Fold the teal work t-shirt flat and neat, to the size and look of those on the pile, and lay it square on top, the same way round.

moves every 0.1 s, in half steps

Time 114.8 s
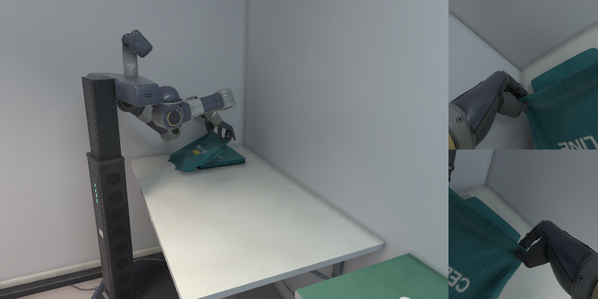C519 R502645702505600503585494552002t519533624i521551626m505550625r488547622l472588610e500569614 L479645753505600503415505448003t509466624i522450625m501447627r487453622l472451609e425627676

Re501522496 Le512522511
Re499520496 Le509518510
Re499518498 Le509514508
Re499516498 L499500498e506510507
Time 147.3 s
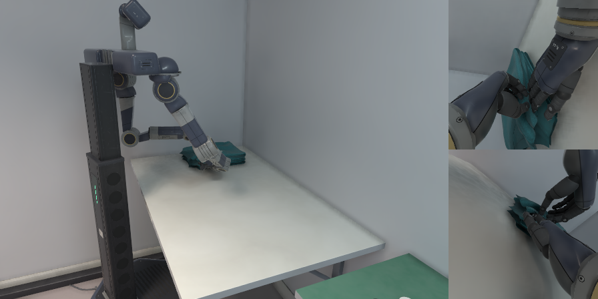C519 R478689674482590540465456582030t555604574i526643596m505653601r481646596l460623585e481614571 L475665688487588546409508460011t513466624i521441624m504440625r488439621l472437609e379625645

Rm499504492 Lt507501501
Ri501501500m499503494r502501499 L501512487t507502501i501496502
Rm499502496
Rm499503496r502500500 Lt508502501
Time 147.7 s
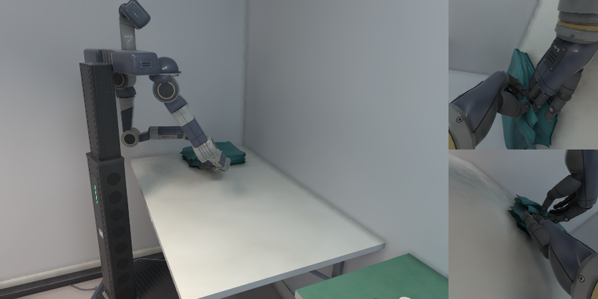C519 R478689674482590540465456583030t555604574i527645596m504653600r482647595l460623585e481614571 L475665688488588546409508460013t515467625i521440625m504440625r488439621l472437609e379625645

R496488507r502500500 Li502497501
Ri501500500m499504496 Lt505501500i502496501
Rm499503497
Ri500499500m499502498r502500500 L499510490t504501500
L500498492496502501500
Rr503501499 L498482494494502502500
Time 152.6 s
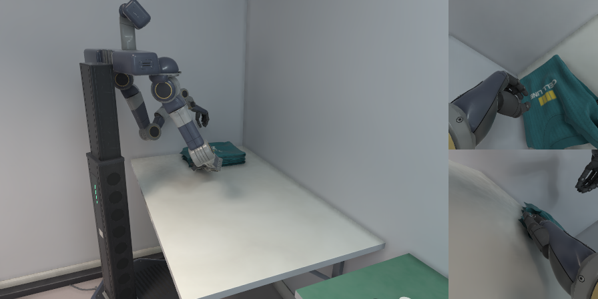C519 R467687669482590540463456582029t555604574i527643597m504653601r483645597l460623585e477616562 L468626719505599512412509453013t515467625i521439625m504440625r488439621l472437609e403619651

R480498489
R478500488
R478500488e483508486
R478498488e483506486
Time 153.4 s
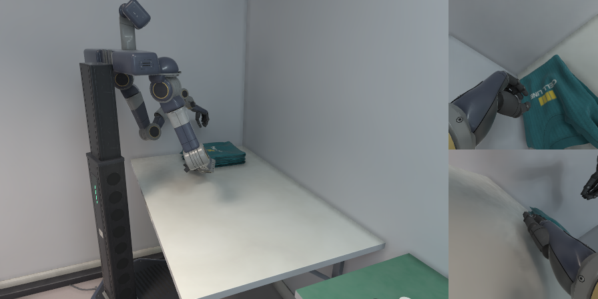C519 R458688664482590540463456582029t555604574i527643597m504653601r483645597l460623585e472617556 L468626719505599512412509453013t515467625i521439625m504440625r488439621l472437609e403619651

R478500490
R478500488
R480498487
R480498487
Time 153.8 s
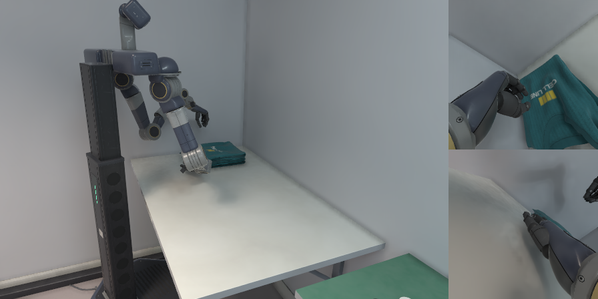C519 R454687662482590540463456582029t555604574i527643597m504653601r483645597l460623585e471618553 L468626719505599512412509453013t515467625i521439625m504440625r488439621l472437609e403619651

R478498488
R478500488
R478500490
R480500489
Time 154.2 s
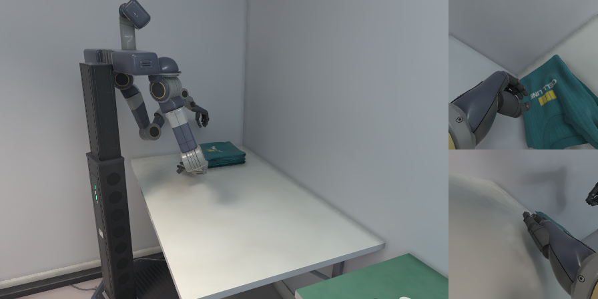C519 R449688659482590540463456582029t555604574i527643597m504653601r483645597l460623585e470617551 L468626719505599512412509453013t515467625i521439625m504440625r488439621l472437609e403619651

R487498491
R495498497
hold
hold
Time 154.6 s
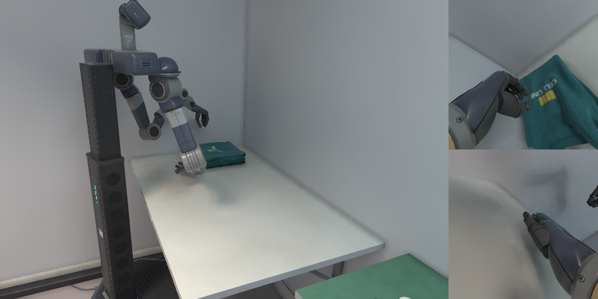C519 R448687658482590540463456582029t555604574i527643597m504653601r483645597l460623585e470617550 L468626719505599512412510453013t515467625i521439625m504440625r488439621l472437609e403619651

R499490502502500501500
R499478504505500503500
R500472508505502503500
R499470511505502503500
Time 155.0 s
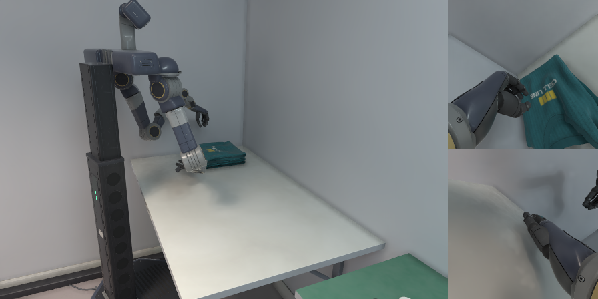C519 R448684660481588542464453581029t555604574i527643597m504653601r483645597l460623585e470617549 L468626719505599512412510453013t515467625i521439625m504440625r488439621l472437609e403619651

R501470512507500502500e500500500
R503472516507500502500e494504502
R506478519507500502500
R506484521507500502500
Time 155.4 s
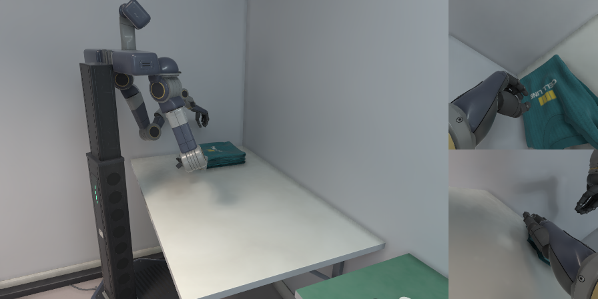C519 R449678664479586547465449578029t555604574i527643597m504653601r483645597l460623585e470617550 L468627719505599512412509453013t515467625i521439625m504440625r488439621l472437609e403619651

R511490524505500503500
R515492529505500503500
R519492536504500501500
R524494539504500501500
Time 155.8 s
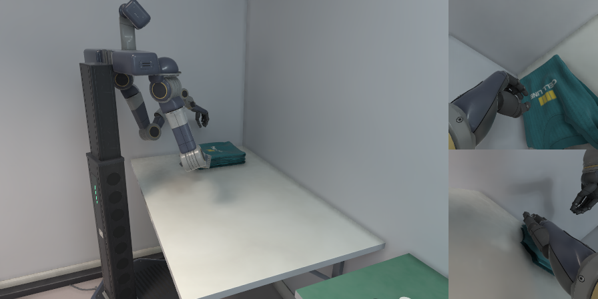C519 R452676671478584550466446577029t555604574i527643597m504653601r483645597l460623585e470619555 L468626719505599512412510453013t515467625i521439625m504440625r488439621l472437609e403619651

R529496542505500503500
R531496541505500503500
R531496541506502500500
R531496541506502500500
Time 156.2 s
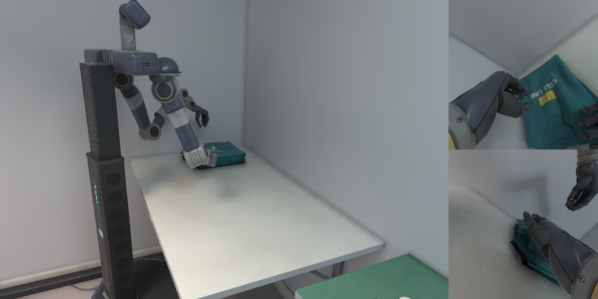C519 R459675680476582552467442575029t555604574i527643597m504653601r483645597l460623585e472619565 L468626719505599512412510453013t515467625i521439625m504440625r488439621l472437609e403619651

R530496537505500503500
R531498535504500501500
R531504535504500501500
R531510535
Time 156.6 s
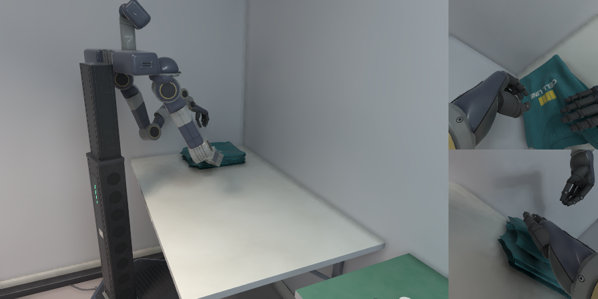C519 R466675689475580555467440573029t555604574i527643597m504653601r483645597l460623585e476616576 L468626719505599512412510453013t515467625i521439625m504440625r488439621l472437609e403619651

R527516530
R521520523502502499500
R510524514
R503526503502500499500
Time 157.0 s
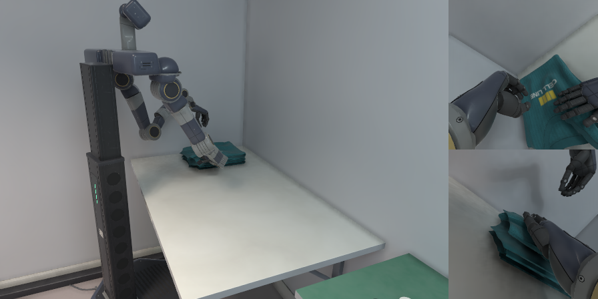C519 R471680695475579556468439572029t555604574i527643597m504653601r483645597l460623585e476614587 L468627719505599512412510453013t515467625i521439625m504440625r488439621l472437609e403619651

R499526498
R497524497
R499516496496500499500
R501508496493502496500
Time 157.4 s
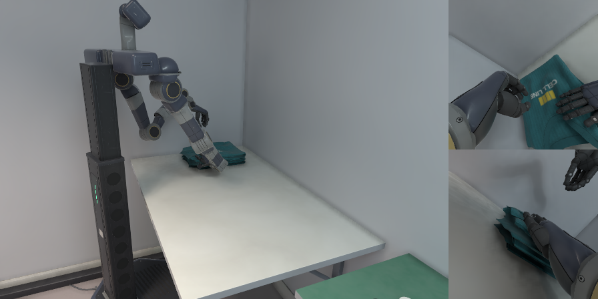C519 R471685694475579555468439572029t555604574i527643597m504653601r483645597l460623585e475613593 L468626719505599512412510453013t515467625i521439625m504440625r488439621l472437609e403619651

R500504494493500496500
R500502494491500496500l500500499
R500502494491500496500
R500502494493500496500l499500499
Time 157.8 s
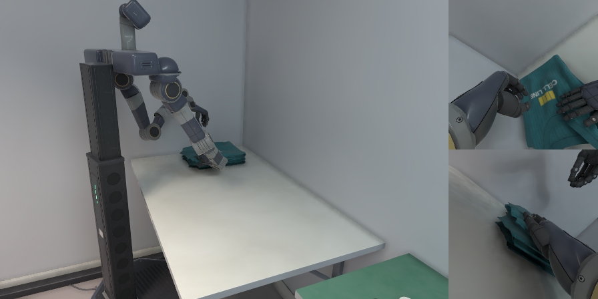C519 R471686693477583550466445576029t555604574i527643597m504653601r483645597l461622586e476613590 L468626719505599512412510453013t515467625i521439625m504440625r488439621l472437609e403619651

R500502494493500496500l499499499
R500502494491500496500l499499499
R500502494491500496500l499500498
R500502494491500496500l499500497
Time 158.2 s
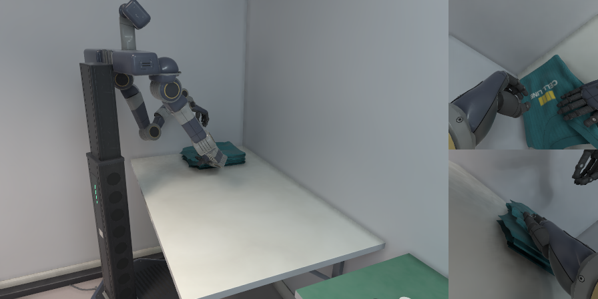C519 R472686692480587546465450579030t555604574i527644597m504653601r483645597l461621588e478613588 L468626719505599512412510453013t515467625i521439625m504440625r488439621l472437609e403619651

R501502496493500496500l499504492
R501502496493500498500l499504492
R499500496i500499500m500500501
Rr499499501l499502498
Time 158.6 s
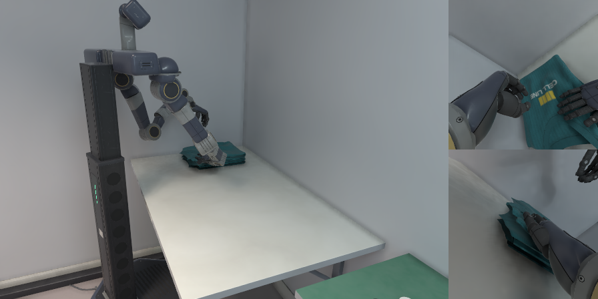C519 R472686692481589542464454581030t555604574i527644596m504654601r483646596l459626579e480612587 L468626719505599512412510453013t515467625i521439625m504440625r488439621l472437609e403619651

Ri500499501l500500502
R499502498499500498500r499498502
Rt499500500l501498503
Rt498501500i501499502l501497505
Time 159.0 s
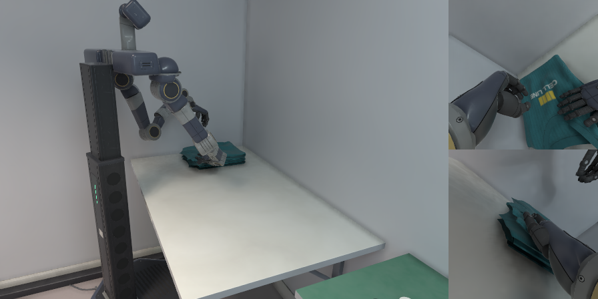C519 R472687692481589542464454581030t554604574i526644596m504654601r482645597l459625581e480612587 L468626719505599512412510453013t515467625i521439625m504440625r488439621l472437609e403619651

Rt497501501m500499502r500499501
Rt496501501
Rt498500500
Rt499500500i500498502m500499500l500500499
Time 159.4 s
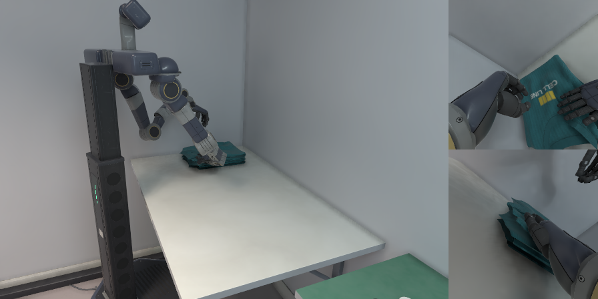C519 R472686692481589542464454581029t551605574i527644596m504654602r482644598l460624585e480612587 L468626719505599512412510453013t515467625i521439625m504440625r488439621l472437609e403619651

Rr500500501l500500499
R499502496m500499501l500499501
R500502492t498501500m500499501
R501502489498500499500r500499500
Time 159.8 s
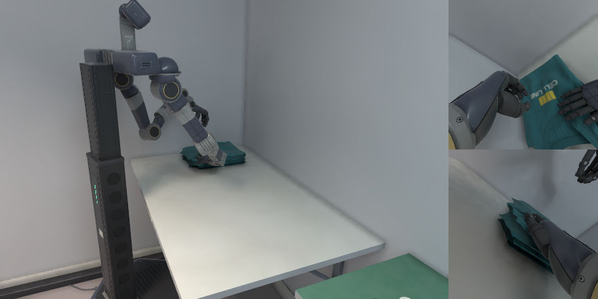C519 R472686691481589542464454581028t551605574i526643597m504653602r482645597l460623585e480612587 L468626719505599512412510453013t515467625i521439625m504440625r488439621l472437609e403619651

R502502487t499500500r500499501l500498501
R502502487t501499500
R503502489
R502500491t499500501i501499502l500499501
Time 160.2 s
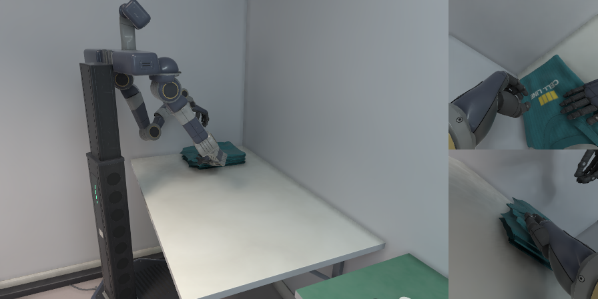C519 R473686689482589542464455581028t551605574i526644597m504653602r482645597l460622585e480612584 L468626719505599512412510453013t515467625i521439625m504440625r488439621l472437609e403619651

R502498491t498501501r501499501l501499502
R502494491t500501500i501498502
R500488492t504499500i501500500l500500501
R500478492t505499500i501499500m500501500r500499500l500501500
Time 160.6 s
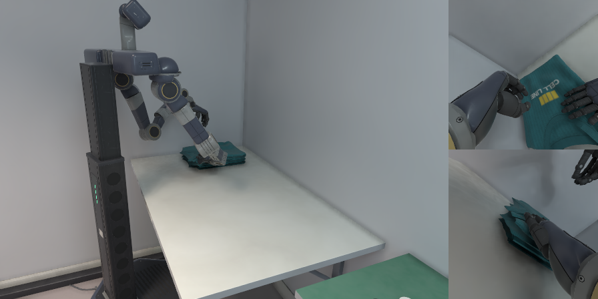C519 R473684688482589541464455582028t553605575i528644597m504653602r483644598l461622586e481612582 L468626719505599511412510453013t515467625i521439625m504440625r488439621l472437609e403619651

R500470494i500499500
R502466493i499500500r499501499l500500499
R503466489t501500500i499501499m500501499l499501498
R507474481t501500500m500501498l499501498
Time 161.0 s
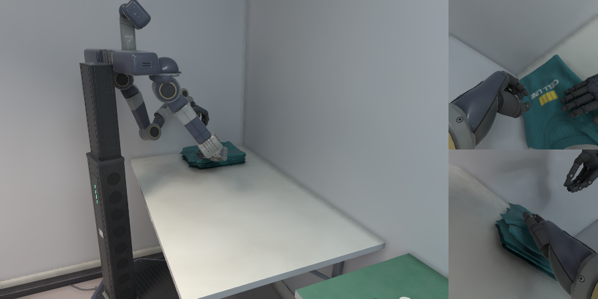C519 R475678686482589541464455582030t556604574i527643597m504654601r482645597l460621587e485611577 L468626719505599512412510453013t515467625i521439625m504440625r488439621l472437609e403619651

R513488473l499502498
R519496465t499500500
R523496458t501500500m500501498l500502497
R528496454t499500500m500502497l500502498
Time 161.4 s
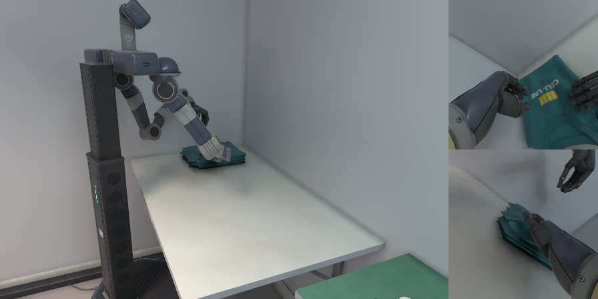C519 R479676678482589541464455582029t556604574i527643597m504651605r482645597l460623585e486611569 L468626719505599512412510453013t515467625i521439625m504440625r488439621l472437609e403619651

R532498453l501500500
R536498452t499500500m500503497l500499501
R540498451
R541500453
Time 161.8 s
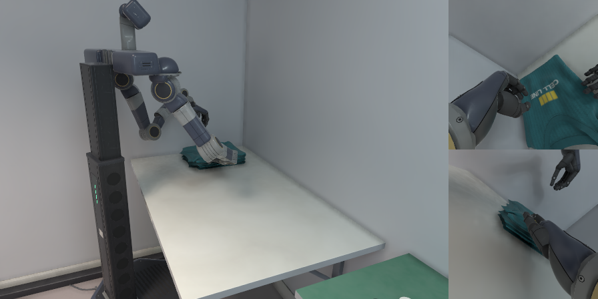C519 R487676669482589541464455581029t555604574i527643597m504653603r482645597l460623585e487610561 L468626719505599512412510453013t515467625i521439625m504440625r488439621l472437609e403619651

R543500454m500502498e499498482
R544502458m500501499
R543506463m500501499
R542510467
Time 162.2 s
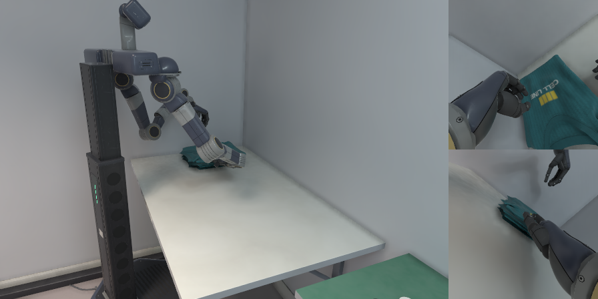C519 R498677658482589541464455582030t555604574i527643597m504655601r482645597l460623585e487609558 L468626719505599512412510453013t515467625i521439625m504440625r488439621l472437609e403619651

R539510470
R535510475
R530508481
R518504489
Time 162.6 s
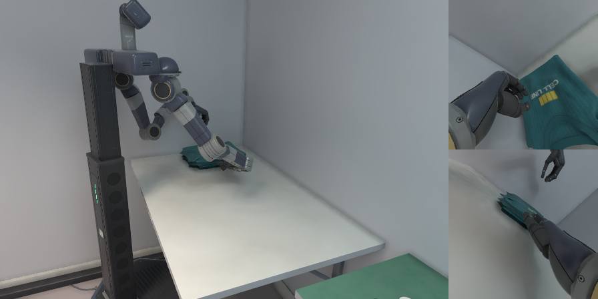C519 R506680653482589541464455582030t555604574i527643597m504655600r482645597l460623585e489608559 L468626719505599512412509453013t515467625i521439625m504440625r488439621l472437609e403619651

hold
R498500499
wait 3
Lt502499500i500498501m500499500
Lt522494499i501482502m500489503r500497501
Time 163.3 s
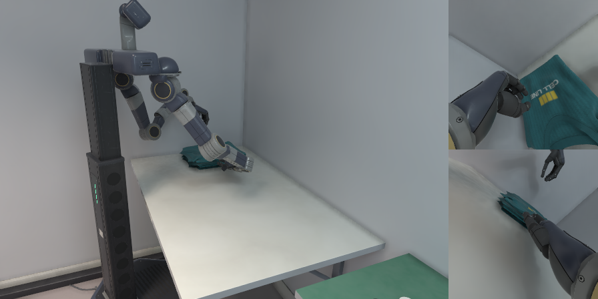C519 R506680653482589541464455582030t555604574i527643597m504655600r482645597l460623585e489608559 L468626719505599512412509453014t517467625i521437626m504439626r488439621l472437609e403619651

Lt543474487i503451495m500462505r498479504l497491501
Lt545457472i505433479m500435495r496446497l492473498
Lt525447459i505441470m501430479r496435485l487454486
Lt499454461i502470479r498447476l492457480
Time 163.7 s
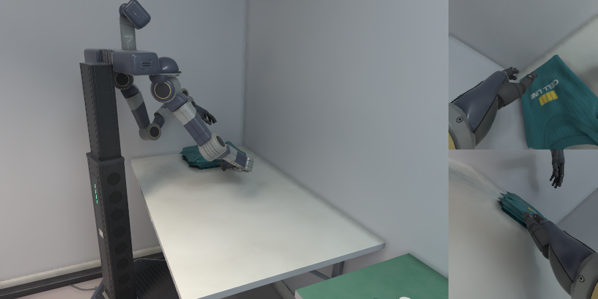C519 R506680653482589541464455582030t555604574i527643597m504655600r482645597l460623585e489608559 L468626719505599512412510453038t569416590i526363604m504363617r483376615l461398602e403619651

Lt492473477i501489490m501480485r499473482l495471480
Lt494489490m500494495
Lt498498499i499512508m500505503r500500499l499496496
Lt501502502i497537515m500527512r501516509l501506505
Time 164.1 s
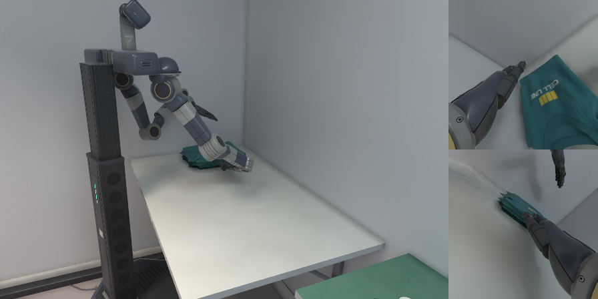C519 R506680653482589541464455582030t555604574i527643597m504655600r482645597l460623585e489608559 L468626719505599512412510453021t561398574i526367606m504358612r483361604l459379587e403619651

Lt505505503i497551506m500549509r503539512l505524512
Lt501504504i498542496m500549498r503548504l508540508
Lt502504503i499521494m500530494r502541493l507539497
Li500508497r501522492l504525493
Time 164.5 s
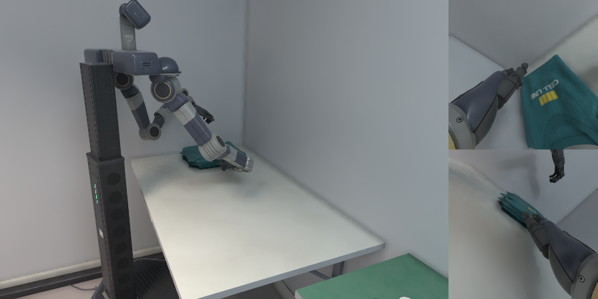C519 R506680653482589541464455582030t555604574i527643597m504655600r482645597l460623585e489608559 L468626719505599512412510453000t563403579i523417607m505412614r486417608l467425594e403619651

Li500503498m500505497
Ll501504498
L496502499500498500500i500501499
L492508502499492498500
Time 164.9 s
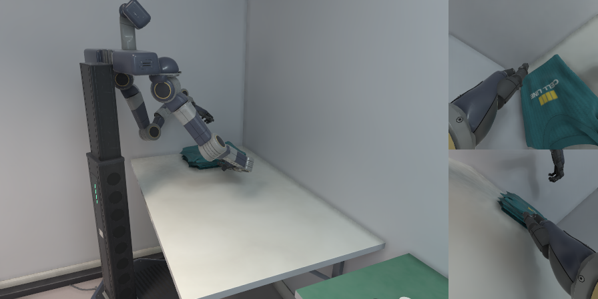C519 R506680653482589541464455582030t555604574i527643597m504655600r482645597l460623585e489608559 L467627719504599512413509452000t564404579i523419605m505416611r487421606l468431591e403619651

L489512505501484496500
L487514506503480495500
L485518506503478495500
L485520506504476493500
